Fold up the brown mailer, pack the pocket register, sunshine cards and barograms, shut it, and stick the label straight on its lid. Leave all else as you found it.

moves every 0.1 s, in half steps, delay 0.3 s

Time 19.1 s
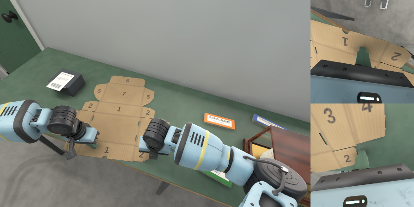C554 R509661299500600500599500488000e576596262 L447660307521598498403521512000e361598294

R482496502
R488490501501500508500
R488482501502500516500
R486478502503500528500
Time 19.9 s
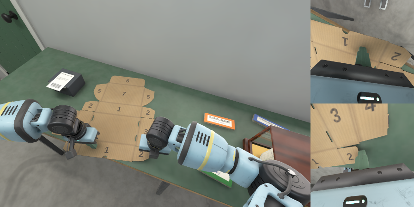C554 R507658299489599501599511487000e578595260 L447660307520598497403520512000e360598294

R468474506503500522500
R462478506
R462484506
R460484507 L500514500
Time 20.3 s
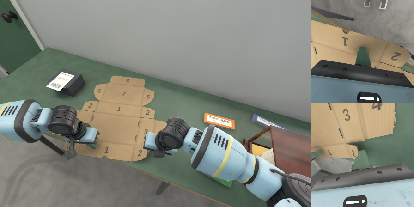C554 R505653299468595504594532488000e584591251 L447660307520598498403520512000e360598294

R455488507
R449498508500500496500
R445510508499500488500
R447520508498500484500
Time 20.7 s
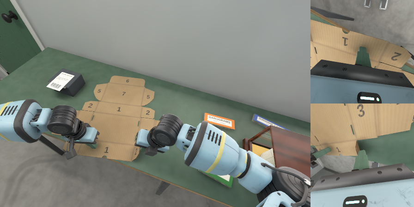C554 R496649300463593504592537489000e581593255 L447660307520598497403521512000e360598294

R455528507498500482500
R466534504498500482500
R476534503498500484500 L498510500
R486534504499500488500 L488488501500500502500
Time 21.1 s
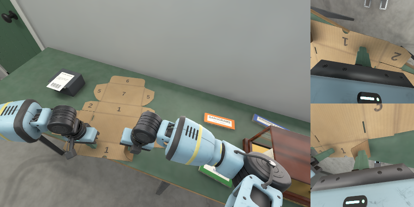C554 R484651301472596503595529488000e572598266 L447660307520598497403521512000e360598294

R492530503499500492500 L470466501501500506500
R498518500 L428464504501500512500e451462496
L388482505502500518500e427462482
L372498505502500520500e422468473
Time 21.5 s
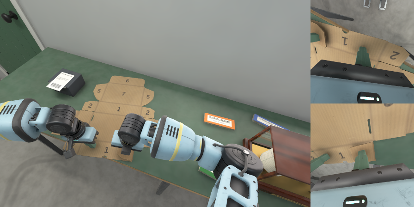C554 R480658302482598502598518488000e562603273 L445658307519598497403519512000e360598294

L382504504500500520500
L412512504500500516500
L444526502501500510500
L472536501501500506500
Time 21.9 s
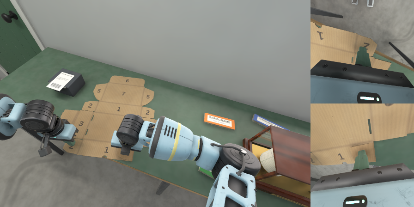C554 R480659302483599502598517488000e561603273 L422654308507600499401507513000e346590291

L488536499
L498522500
hold
L502502502
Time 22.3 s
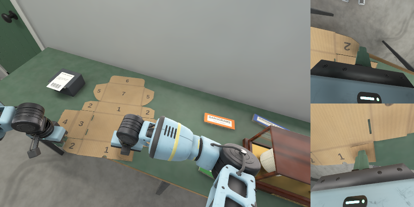C554 R480659302483599502598517488000e561603273 L411660308500600500401500512000e339590286

hold
L502502500
L506502497
L512502497
L510498499
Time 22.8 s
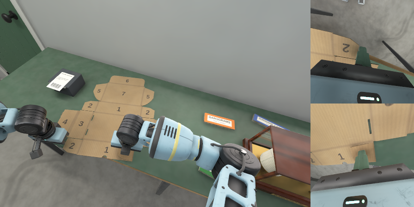C554 R480659302483599502598517488000e561603273 L411662309500600500401500512000e340591286

L510492499
L510486499499500492500
L510484499498500486500
L512482499497500474500
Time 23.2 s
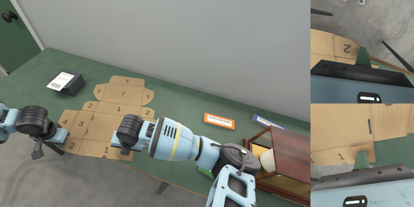C554 R480659302483599502598517488000e561603273 L412662308499600500401499512000e341592287

L512480499496500464500
L516478498495500460500
L518476498496500462500
L522476497497500470500e478492480
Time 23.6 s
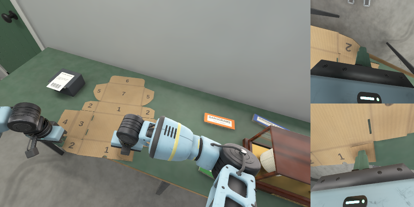C554 R480659302483599502598517488000e561603273 L413658308512599498401512512000e337591284

L526478497498500480500
L532480496499500488500
L536484498
L542482497
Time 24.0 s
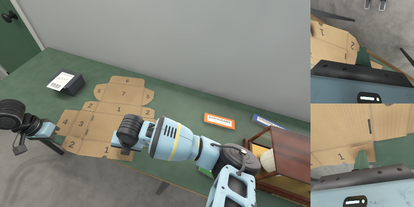C554 R480659302484599502598517488000e561603273 L416653308534594496407534511000e329590278

L548484497500500502500
L552494494501500508500
L556508494501500512500
L552520494502500516500
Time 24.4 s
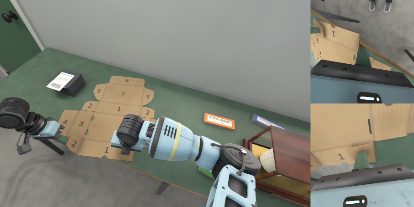C554 R480659302483599502598517488000e561603273 L424649307537593495408538511000e332590280

L546528495502500518500
L534532498502500518500
L524534497502500516500
L514534498501500512500
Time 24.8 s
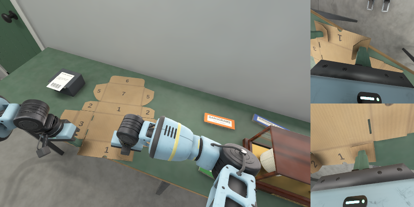C554 R480659302483599502598517488000e561603273 L435651305528596496405528512000e344592288

L506532499501500508500
L502520500
hold
hold
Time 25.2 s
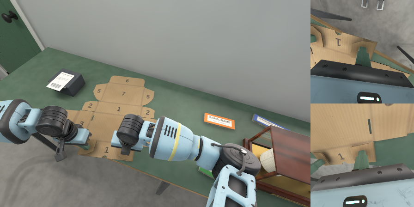C554 R480659302483599502598517488000e561603273 L440657305519598498402519512000e354595293

R506482497499500508500 L492484503499500492500e477488497
R516454498502500514500 L485454506498500486500e461474494
R523424503502500504500e530456501 L478424519500500498500
R523420509499498490500 L474420533502502514500
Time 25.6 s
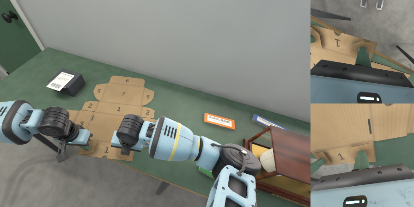C554 R480659302483598502598517488000e561603273 L440658305517598498402518512000e356596293

R512446551497498488500 L470446570502502518500
R499480595497500494500 L463482601500500514500
R487498618 L457502618499500512500
R484504623500500504500 L458506622501500510500
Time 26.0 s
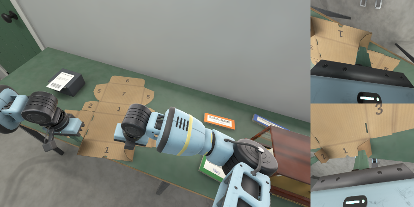C554 R485644304483598503598517489000e566596274 L435644310516599499402516513000e351587295

R484506625 L460508621501500510500e534484516
R488510622502500504500 L459512619501500510500e544484519
R488524610503500506500 L461522613503500510500
R488546590 L465538599503500508500
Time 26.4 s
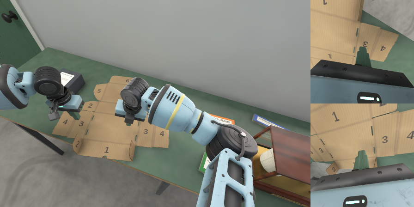C554 R482643329482598501598518489000e556593283 L426644335507600498401507512000e355583298

R492562555 L479558565503500506500
R499568524 L490570533
R501560506 L497566508
R500544500 L500546502
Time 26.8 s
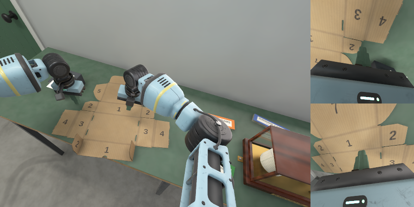C554 R480648349480598501597520489000e543593290 L419648356501600499401501513000e366582301

R500522500 L500524500
hold
L500508498
hold
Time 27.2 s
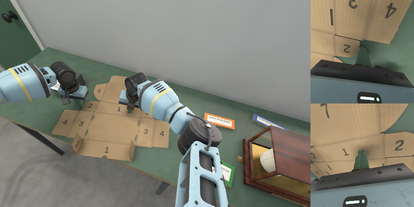C554 R479660352479598502597521489000e538598290 L418661360500600500401500512000e372588301

L502508498
L506508499
L512506499
R500510498 L514502498
L514498498
L512490499499500492500
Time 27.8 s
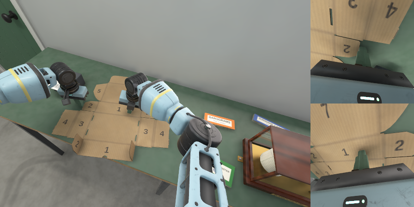C554 R479660352479598503597521489000e538598290 L418661360500600500401500512000e373588301

L512484499498500484500
L514480496495500474500
L516480496494502466500e465502492
L520478498495502460500e462504488
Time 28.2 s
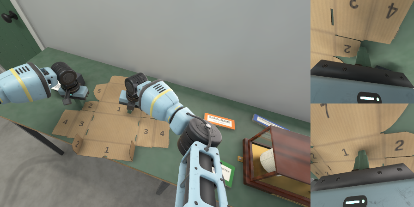C554 R479660352480598502597520489000e538598290 L418660360501600500401501512000e372588301

R498510498 L522476497495500460500
L526474497496500468500
L532478496498500480500
L538482496499502488500
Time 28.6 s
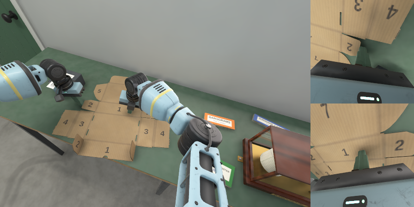C554 R480660352480598503597520489000e538598290 L419657360518598497402518512000e365589299

L544486495
L551490492
L550488496500500500500
L554498494501500506500
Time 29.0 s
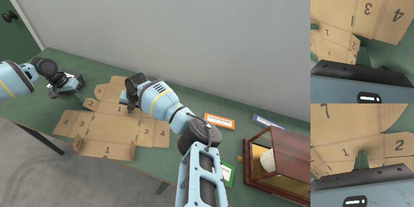C554 R480660352480598503597520489000e538598290 L423650360536593496408537511000e362589298

L556510494501500512500
L554520494502500518500
L544528497502500520500
L534532498502500518500
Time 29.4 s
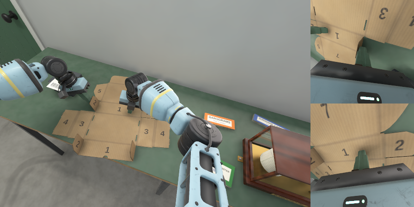C554 R480660352480598503597520489000e538598290 L434649358536593496407536512000e369589300

R500506498 L524534497502500514500
R510484497 L514534498501500512500
R528462495500500496500 L506530499501500508500
R572462492499500488500 L502518500
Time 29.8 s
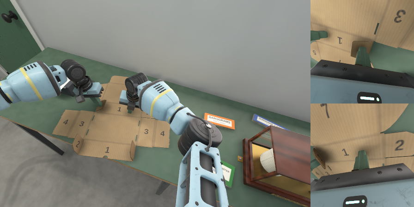C554 R480660352480598503597520489000e538598290 L444654357523597497404523512000e381589302

R611484487498500480500e562472483
R629502485496500478500 Le500498502
R619506488496500480500
R588514492498500484500
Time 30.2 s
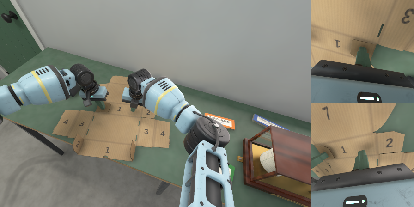C554 R487654351484599502598516489000e544595289 L446659357517598498402517512000e387590302

R556526494499500490500
R528534497
R512536501500500498500
R502524502
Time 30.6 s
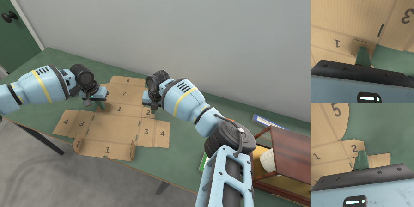C554 R511655348498600501599502489000e555591284 L446659357517599498402517512000e387589302

hold
hold
R490506503
R484504504
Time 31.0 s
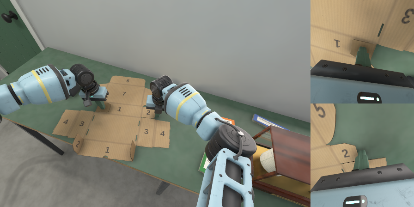C554 R515661347500600500599500489000e556593283 L446659357517599498402517512000e387589302

R483500506
R486496504
R488488503501500508500
R488482503502500516500
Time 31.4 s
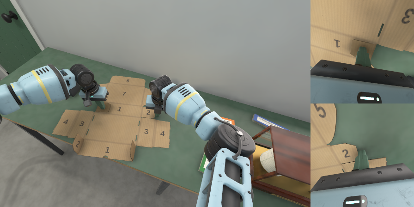C554 R514661348500600500599500489000e555594284 L446659357517599498402517512000e387589302

R486480504503500526500
R484480502504498534500
R480478502505498540500
R478476503505500540500
